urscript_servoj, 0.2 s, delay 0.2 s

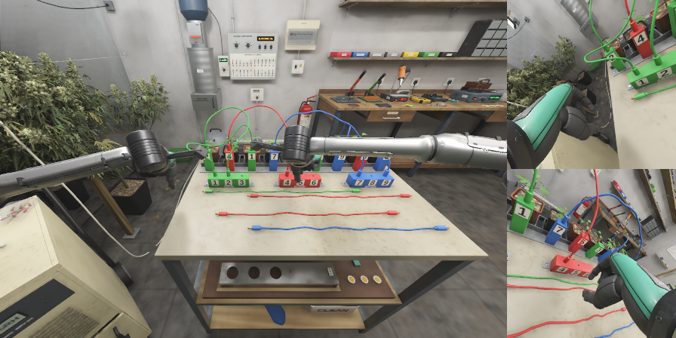R joints 110 36 -105 105 -130 89 -84, 577 -149 123, 14 -17 -98, 88 -43 20, 12, tips 15 28 124, 15 66 126, 7 43 74, -10 41 66, -21 39 60. L joints 95 59 -89 115 42 -83 76, 556 250 115, 12 15 -98, -94 -31 -16, 13, tips 15 -27 124, 15 -66 125, 6 -43 74, -10 -40 66, -21 -39 60. Torso joints 243. Base. Head 0 28. Camera 147 0 451, 81 0 -58, 0 -100 0
servoj([1.9134, 0.6302, -1.8388, 1.8268, -2.2770, 1.5571, -1.4681]) # right
rq_move(224) # right
set_thumb([0.015, 0.028, 0.124]) # right
set_index([0.015, 0.066, 0.126]) # right
set_middle([0.007, 0.043, 0.074]) # right
set_ring([-0.010, 0.041, 0.066]) # right
set_little([-0.021, 0.039, 0.060]) # right
servoj([1.6634, 1.0362, -1.5598, 2.0062, 0.7409, -1.4412, 1.3190]) # left
rq_move(222) # left
set_thumb([0.015, -0.027, 0.124]) # left
set_index([0.015, -0.066, 0.125]) # left
set_middle([0.006, -0.043, 0.074]) # left
set_ring([-0.010, -0.040, 0.066]) # left
set_little([-0.021, -0.039, 0.060]) # left
set_torso([0.243])
set_base([0.000, 0.000, 0.0000])
set_head([-0.0015, 0.4917])

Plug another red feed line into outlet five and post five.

servoj([1.9705, 0.7953, -1.9705, 1.8485, -2.3266, 1.4863, -1.8739]) # right
rq_move(223) # right
set_index([0.015, 0.066, 0.125]) # right
set_ring([-0.010, 0.041, 0.065]) # right
servoj([1.6823, 0.8972, -1.5999, 1.9388, 0.7122, -1.5496, 1.2174]) # left
rq_move(221) # left
set_middle([0.006, -0.044, 0.074]) # left
set_ring([-0.010, -0.041, 0.065]) # left
set_little([-0.021, -0.039, 0.059]) # left
set_base([0.000, 0.000, -0.0001])
